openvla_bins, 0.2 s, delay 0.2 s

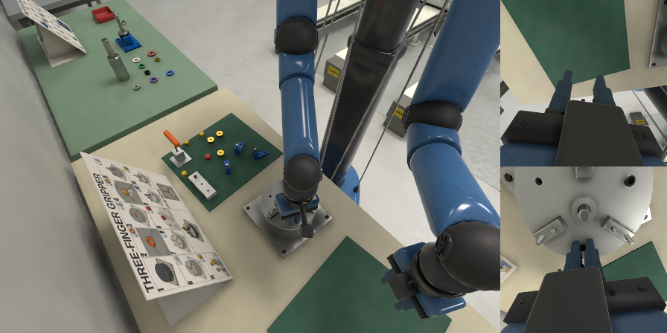R 116 142 713, 5 57 82, 96 -27 13, 9. L 271 230 484, 4 57 82, -26 -78 56, 35. Base. Camera 763, -5 -57 -82

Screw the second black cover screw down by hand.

127 128 128 128 128 129 64 128 128 128 128 128 128 94 128 128 128
